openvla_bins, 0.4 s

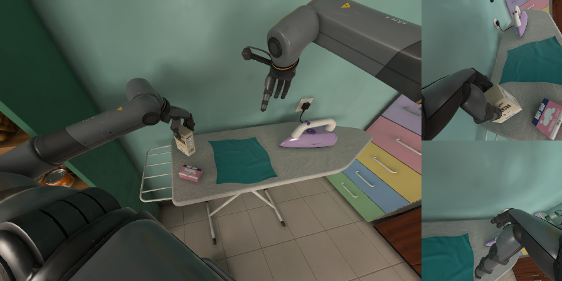R 206 -142 497, 0 73 69, 55 -58 61, 96, tips 17 -13 122, 29 106 124, 6 107 125, -18 107 121. L -108 -31 570, 0 73 69, -67 51 -54, 35, tips 17 -19 124, 26 -71 125, 6 -71 125, -15 -71 121. Camera 1407, 0 -73 -69

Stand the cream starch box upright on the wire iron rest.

128 128 128 128 128 128 255 128 128 128 128 128 128 128 128 128 128 128 128 83 142 112 129 168 164 54 128 128 128 128 128 128 128 128 128 128 128 128
